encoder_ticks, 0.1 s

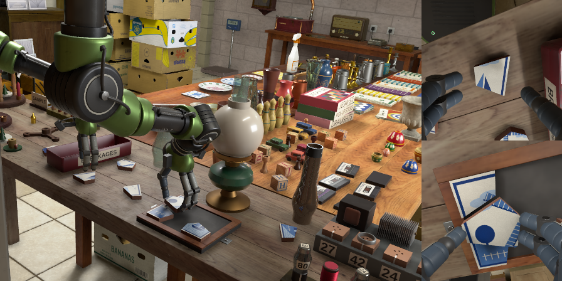R joints -17 -9 84 41 -76 82, 350 -64 830, 1 -1 -100, 24 -97 1, 59, tips 0 -38 145, 12 39 147, -12 37 147. L joints -29 -33 103 -36 -90 -59, 207 224 846, 0 0 -100, 8 100 0, 67, tips 0 43 146, 12 -41 147, -12 -41 147. Torso joints 816. Base. Camera -172 -964 1380, 53 78 -34, 84 -53 9
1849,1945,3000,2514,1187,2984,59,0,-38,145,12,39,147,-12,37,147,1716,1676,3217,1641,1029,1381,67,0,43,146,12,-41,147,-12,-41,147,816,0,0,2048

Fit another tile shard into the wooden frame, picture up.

1847,1954,2964,2517,1210,2967,45,0,-27,144,12,29,146,-12,27,146,1716,1676,3217,1641,1029,1381,67,0,43,146,12,-42,147,-12,-41,147,816,0,0,2048
